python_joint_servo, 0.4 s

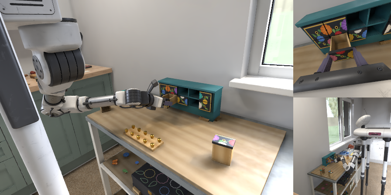R joints -93 58 121 139 9 -59 -66, 698 28 86, 91 0 -42, 0 -100 0, 59. Torso joints 650. Base. Camera 99 -490 427, 63 69 -36, 71 -70 -8
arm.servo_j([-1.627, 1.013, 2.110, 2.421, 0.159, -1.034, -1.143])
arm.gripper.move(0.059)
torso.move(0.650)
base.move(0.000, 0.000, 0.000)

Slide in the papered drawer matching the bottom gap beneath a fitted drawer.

arm.servo_j([-1.608, 1.007, 2.090, 2.403, 0.147, -1.032, -1.139])
arm.gripper.move(0.044)
